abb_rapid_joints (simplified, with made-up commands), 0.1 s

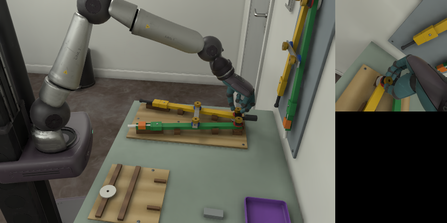R joints -22 32 -26 83 2 33 19, 666 15 67, -1 0 -100, 95 -30 -1, 15, tips 16 31 124, 24 62 125, 6 61 125, -9 41 57, -21 40 52. Torso joints 492. Base. Camera 334 -785 593, 9 83 -54, 99 -12 -1
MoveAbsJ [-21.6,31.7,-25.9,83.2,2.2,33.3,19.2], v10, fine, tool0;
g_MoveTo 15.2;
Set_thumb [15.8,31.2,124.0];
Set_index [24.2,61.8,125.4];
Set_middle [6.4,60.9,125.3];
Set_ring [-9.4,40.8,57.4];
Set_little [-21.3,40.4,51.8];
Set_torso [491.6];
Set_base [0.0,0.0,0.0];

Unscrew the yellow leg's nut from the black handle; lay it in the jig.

MoveAbsJ [-2.3,29.3,-5.2,83.4,12.1,31.1,-14.2], v1000, fine, tool0;
g_MoveTo 0.0;
Set_thumb [16.1,46.8,118.8];
Set_index [22.4,52.7,122.4];
Set_middle [6.2,54.1,122.6];
Set_ring [-9.9,41.3,57.0];
Set_little [-20.9,40.3,52.0];
Set_base [-0.1,0.0,0.0];
